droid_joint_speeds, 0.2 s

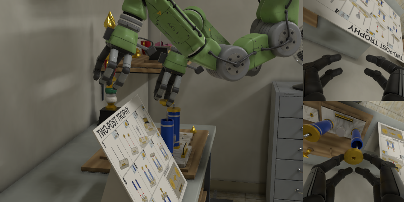R joints -54 4 38 82 115 137 68, 415 174 995, 33 10 -94, -32 95 -1, 41, tips 18 -28 147, 18 29 146, -18 11 142, -18 -10 142. L joints 33 0 57 78 125 144 31, 507 471 1084, 35 20 -92, -50 87 -1, 54, tips 18 35 134, 18 -35 134, -18 -34 134, -18 35 134. Torso joints 771. Base. Camera 157 1587 1270, 20 -96 -19, -98 -20 0

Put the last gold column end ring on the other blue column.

[-0.08, 0.07, -0.05, -0.06, 0.04, -0.05, 0.07, 0.79, 0.000, 0.000, 0.000, 0.000, 0.000, 0.000, 0.000, 0.000, 0.000, 0.000, 0.000, 0.000, 0.00, 0.00, 0.00, 0.00, 0.00, 0.00, 0.00, 0.57, 0.000, 0.000, 0.000, 0.000, 0.000, 0.000, 0.000, 0.000, 0.000, 0.000, 0.000, 0.000, 0.000, 0.000, 0.000, 0.00]
